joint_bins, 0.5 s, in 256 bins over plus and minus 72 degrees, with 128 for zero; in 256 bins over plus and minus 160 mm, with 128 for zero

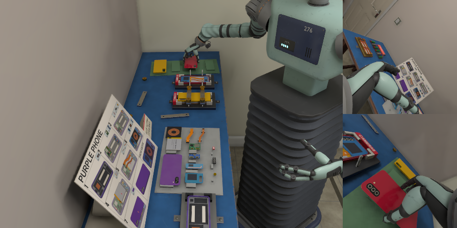R joints -41 32 52 78 90 -57 -20, 18 -710 861, 0 0 -100, 80 -60 0, 48, tips 13 -3 105, 12 79 106, 6 36 55. L joints 9 89 -38 112 30 30 131, 417 290 1110, 17 -98 6, -94 -15 29, 81, tips 13 10 103, 18 -89 104, 3 -89 105. Torso joints 357. Base. Camera 984 622 1688, -42 -69 -59, -83 55 -5

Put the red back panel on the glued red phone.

128 114 128 167 69 113 223 104 128 128 128 128 128 128 128 128 127 128 128 128 128 128 128 128 255 128 128 128 128 128 128 128 128 128 127 128 128 128
